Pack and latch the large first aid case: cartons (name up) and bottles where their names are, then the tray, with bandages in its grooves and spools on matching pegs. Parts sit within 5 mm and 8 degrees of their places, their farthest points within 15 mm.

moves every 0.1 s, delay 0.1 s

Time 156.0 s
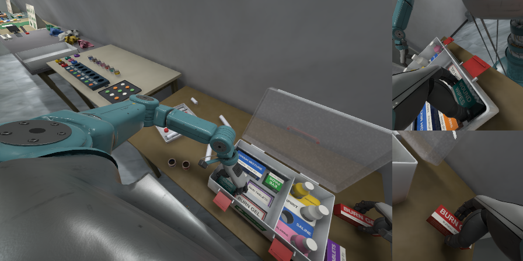C550 R645639264500600500556500583052t515513624i522580626m504580626e612566178 L530633293488599508426486566070t515497625i521413625m504413626e454573334

L499506500
hold
hold
L500500500
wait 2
L501500500
hold
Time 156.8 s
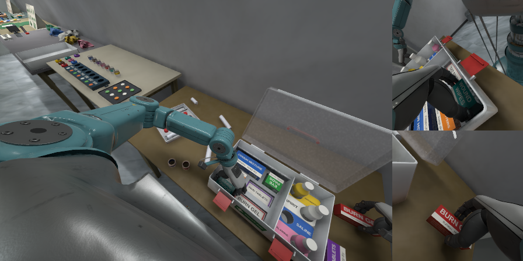C550 R645639264500600500556500583052t515513624i522580626m504580626e612566177 L529635293488599508426486566070t515497625i521413625m504413626e453574334

L501500500
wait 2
Rt500507500i499495500m501494500 Lt500495500i500503500m500501500
Lt500499500i500499500m500499500
Rt500506500i500495500m500494500 Lt500501500
Rt500505500i500494500m500494500 Lt500501500i500498500m500498500
Rt500504500i500494500m500494500 Lt500501500i500498500m500498500
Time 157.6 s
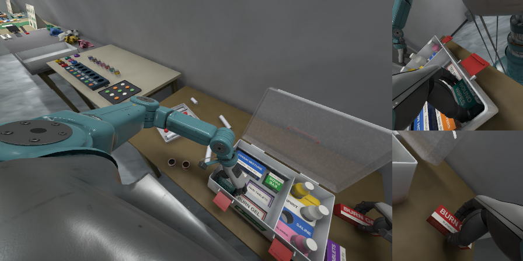C550 R645639264500600500556500583042t515519625i521576626m504575626e612566177 L530635293488599508426486566072t515499625i521413625m504412626e454575334

Rt500499500i500494500m500499499 Lm500498500
Rt500503499i500498499m500498499
Rt501508499i500497499m500497499
Rt501513498i500496499m500496499 Lt500500501
Ri500495499
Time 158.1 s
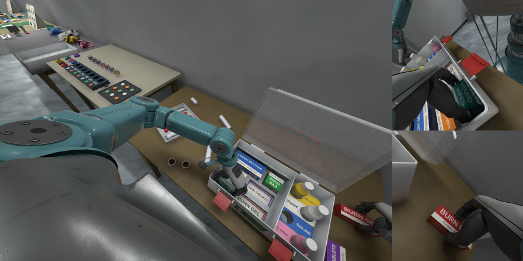C550 R645639264500600500556500583037t515519624i521571625m504571625e612566177 L530635293488599508426486566076t516501625i521411626m504410626e454574334

R500495500t500512498i500493499m500495499e502494499 L500495500
R500485499t500511498 L501486499
R498473497 L503477499499498500500e504488506
R495464494 L504470499498495500500i500497500m500497500
R489458492 L503466504497491501500t500499499i500496500m500496500
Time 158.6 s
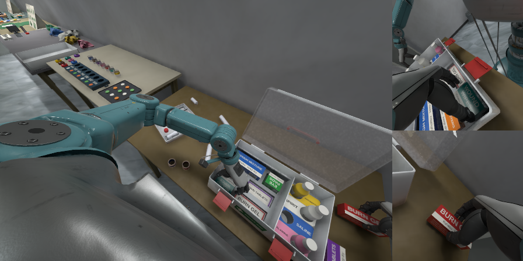C550 R645635263500600500556500583035t515521624i521571625m504571626e613563176 L530631293488599508426486566076t516501626i521411626m504410626e454572335

R481455493 L500462510497488501500
R472455497 L496462519496486501500m500499499
R464460502498501501500 L491463529495484500500
R459466508497502502500 L486467535495483500500
R456472513497502502500 L483472537495483500500
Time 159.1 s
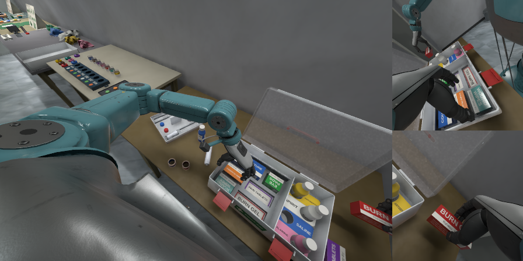C550 R633610261500600499556501583034t515521624i521571626m504571626e614554169 L529610300487599498413489548078t516500625i521407626m504407625e448563339

R454477517497503502500 L481477537495483500500
R452482520496503502500e506509536 L481481538495482500500
R451486522496502501500e505510544 L480484539495482499500
R451490523496502501500 L479487540495482499500
R450494522496503502500 L479490541495483499500
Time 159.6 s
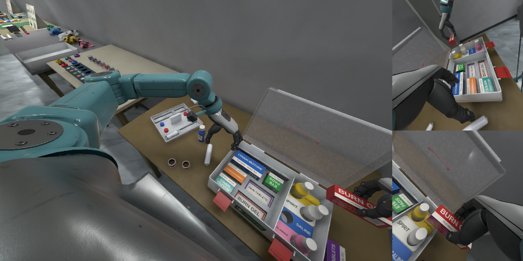C550 R608599270497600493560507580034t515521624i521571626m504571626e617557183 L520598320491598485402493518078t516500625i521407626m504407625e429555338

R450498522496503502500 L479494543495483498500
R450502521496503502500 L479500545495482498500
R450505520496502502500e485510553 L480506546496482497500
R450510518496502502500e486500550 L483514545496483497500
R450515515497502502500e486492546 L487524541497485497500
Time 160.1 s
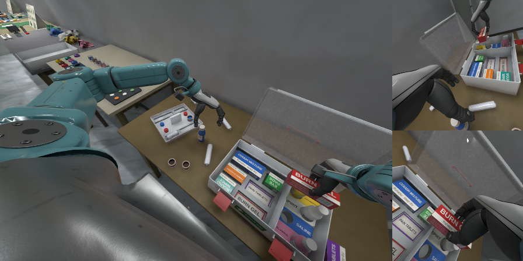C550 R581598281494599486563515576034t515521624i521571626m504571626e612565212 L509596342501597474401497486078t516500625i521407626m504407625e415551334

R452521509497502502500e486491539 L492530532498487498500
R455528501497502502500e483501530 L497531519499491499500
R462535493e485507520 L500525509499494499500
R471541485e489514508 L500513503
R481540483e492519498 L500505501
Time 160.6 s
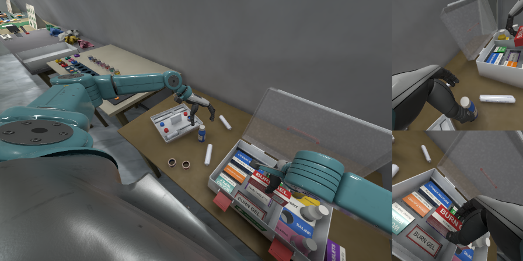C550 R559609284491598481565520573034t515521624i521571626m504571626e604564231 L506609356510595471406500467078t516500625i521407626m504407625e414554332

R488534484500500501500e495519493
R494524489
R498513495
R500505499
hold
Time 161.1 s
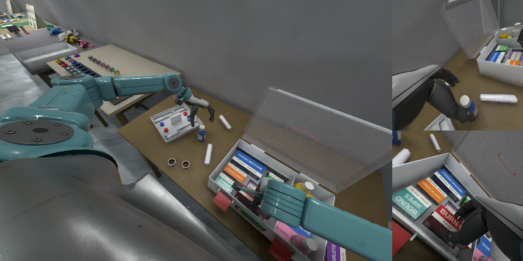C550 R551627277490598481566521573034t515521624i521571626m504571626e601571229 L506611357511595471406500465079t516500625i521407626m504407625e414555332

hold
hold
R500506498499500500500 L500507499t499495500i500505500m500506500
R500512496 L500514498t499490500i500510500m500511500
R500515497499499501500 L500517498500499500500t500489500i500511500m500512500
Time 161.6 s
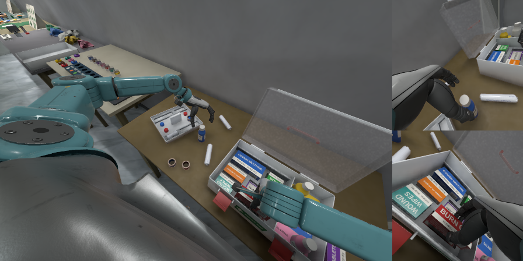C550 R551628277490598481566521573034t515521624i521571626m504571626e601572229 L506611357511595471406500465076t515499625i521408626m504408625e414555332

R500513499 L500516499t500490500i500511500m500512500
R499508500 L500514499t500490500i500504500m500505500e503502501
R498504501 L500512500t500497500i500505500m500504500
R500503500502501502500 L500507500t500498500m500502500
R502503499504501504500 Li500502500m500501500
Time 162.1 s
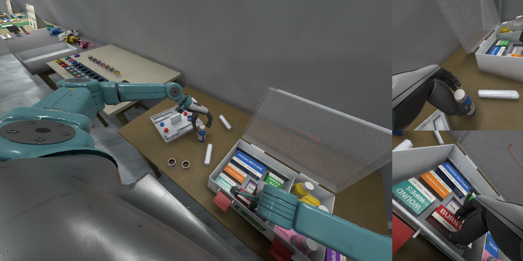C550 R550634276489597480565522573034t515521624i521571626m504571626e601574227 L506620356511595471407500464047t515484625i521422626m504423625e415557332

R503502500503500503500 L500500500t500495499i500504499m500502500
R502502501 Lt500499500i500501500m501500500
R501505501 Lt500496500i500503500m500502500
R500509499 Lt500501500i500499500m500499500
R500507499 Lt500501500m499500500
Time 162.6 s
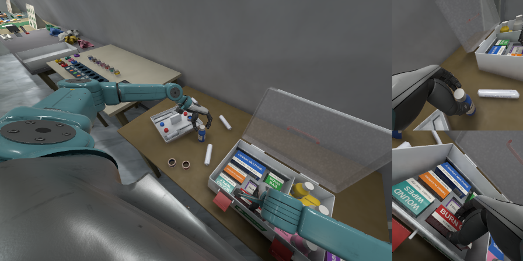C550 R551635276486598483564522573034t515521624i521571626m504571626e602575224 L506620356511595471407500464042t515482624i521425625m504425625e415557332

Lt500501500m500499500
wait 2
Rt501506499i500497499m500497499
Rt500499500i500501500m500501500
hold
Rt500499500i500502500m500502500
